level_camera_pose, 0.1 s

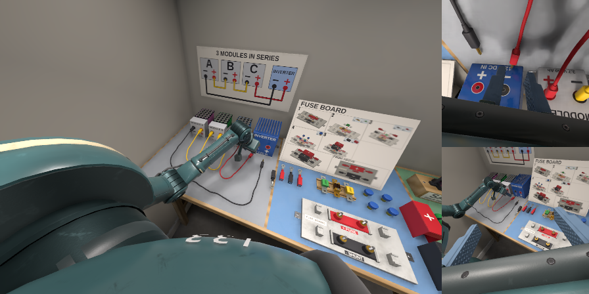R 404 86 -64, -26 40 88, 96 2 28, 110. L 139 500 516, 32 85 41, -78 0 62, 30. Base. Head 34 43. Camera 566, 0 68 73, 100 0 0
R601521234474540588596502528110 L535625379532585541422500562030 B500500500 E500500

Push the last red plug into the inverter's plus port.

L535626379
